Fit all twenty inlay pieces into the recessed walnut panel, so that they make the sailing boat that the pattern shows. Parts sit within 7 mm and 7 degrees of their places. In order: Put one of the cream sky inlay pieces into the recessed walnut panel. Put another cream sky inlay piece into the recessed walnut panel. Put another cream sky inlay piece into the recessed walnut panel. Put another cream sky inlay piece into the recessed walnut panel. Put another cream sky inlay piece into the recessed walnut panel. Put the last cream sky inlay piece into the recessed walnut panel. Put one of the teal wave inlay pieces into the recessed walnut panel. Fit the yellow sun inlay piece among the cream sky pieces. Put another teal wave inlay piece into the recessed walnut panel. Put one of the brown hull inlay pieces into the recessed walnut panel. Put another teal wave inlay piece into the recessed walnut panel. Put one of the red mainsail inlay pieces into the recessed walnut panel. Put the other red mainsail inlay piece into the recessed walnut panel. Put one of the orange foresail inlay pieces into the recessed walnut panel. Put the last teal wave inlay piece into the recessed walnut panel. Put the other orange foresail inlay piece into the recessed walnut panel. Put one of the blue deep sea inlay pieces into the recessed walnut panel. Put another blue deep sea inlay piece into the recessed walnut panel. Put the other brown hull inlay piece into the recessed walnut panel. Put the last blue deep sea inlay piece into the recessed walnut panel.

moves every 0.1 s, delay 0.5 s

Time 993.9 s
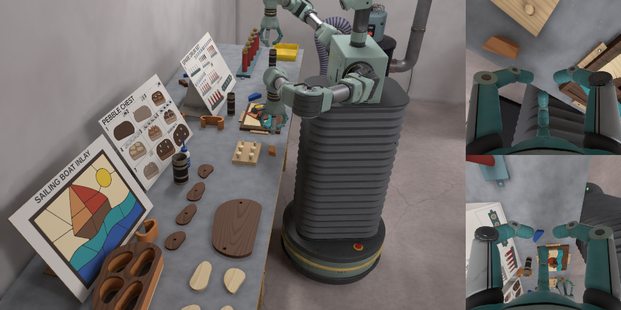C532 R544681791500600500568500427034t500475633i522512633m478513633e588648839 L539723646501600501416500555034t500526633i522488633m478487633e568657579

hold
hold
hold
hold
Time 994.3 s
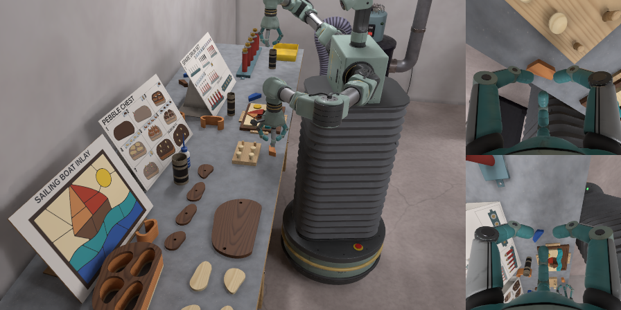C532 R544681791500600500568500427034t500475633i522512633m478513633e588648839 L537725630501600501415500552034t500526633i522488633m478487633e577659572

hold
L501501501
L502504502500499501500
L502507502
L502510502
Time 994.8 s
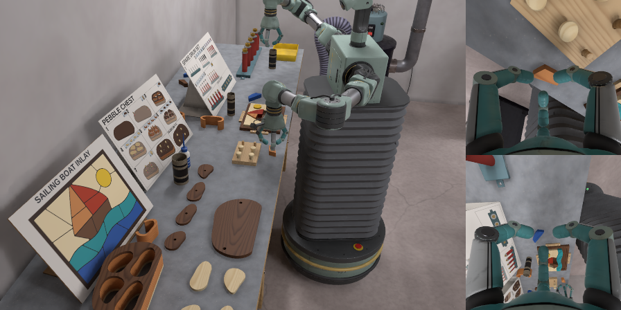C532 R544681791500600500568500427034t500475633i522512633m478513633e588648839 L537726629501600500414500552034t500526633i522488633m478487633e578659571

L502511501
L502511501
L501508500
L501505500
L501502499
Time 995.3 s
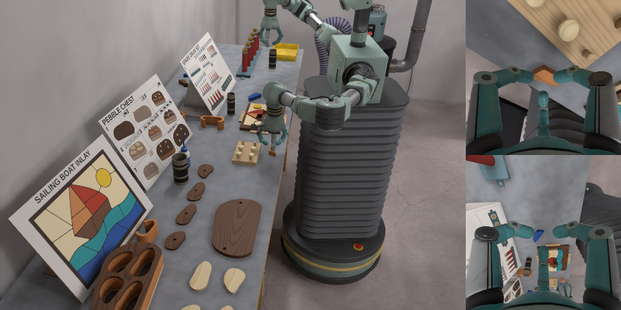C532 R544681791500600500568500427034t500475633i522512633m478513633e588648839 L537729629500600500414500551034t500526633i522488633m478487633e577660571

hold
hold
L501499500
hold
